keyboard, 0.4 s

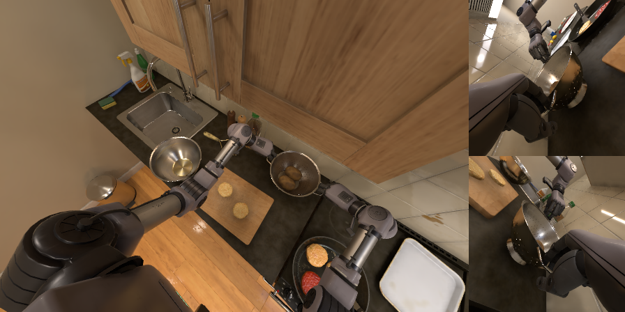R 404 706 196, 3 91 42, -66 -29 69, 17, tips 15 31 125, 22 64 125, 5 62 126, -11 40 66, -27 38 60. L 169 706 387, 40 91 13, -81 29 50, 19, tips 15 -30 124, 22 -63 125, 5 -64 125, -11 -40 66, -27 -38 60. Base. Camera 1732, 0 88 48, 100 0 0

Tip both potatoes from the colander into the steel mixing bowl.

R> f5 w3 x16 thumb 0 6 0 index -2 -7 0 middle 0 -7 0 L> d2 f5 w1 x13 thumb 0 -4 0 index -1 6 0 middle 0 6 0
